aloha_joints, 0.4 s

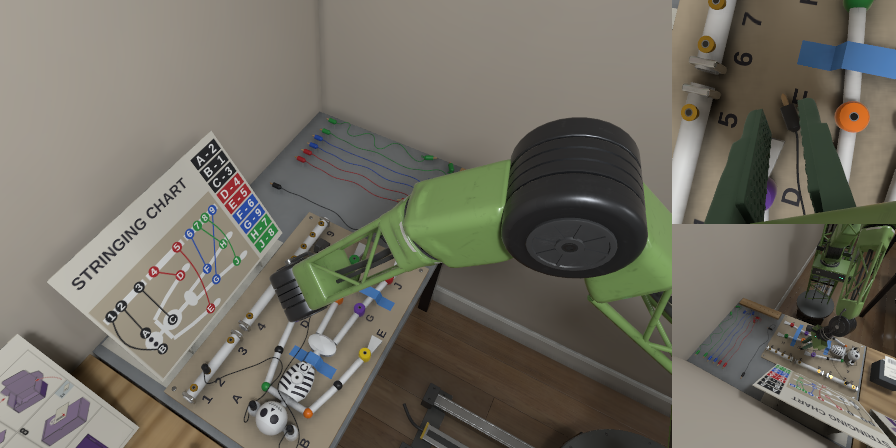R joints -10 46 98 -53 41 120, 936 26 65, 21 -50 -84, -92 -39 0, 22. Torso joints 548. Base. Camera 646 474 979, 28 -54 -80, -89 -46 0
[-0.175, 0.806, 1.706, -0.919, 0.722, 2.086, 0.21, 0.548, 0.000, 0.000, 0.000]

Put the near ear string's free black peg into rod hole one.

[-0.217, 0.862, 1.706, -1.123, 0.871, 2.361, 0.21, 0.548, 0.000, 0.000, 0.000]
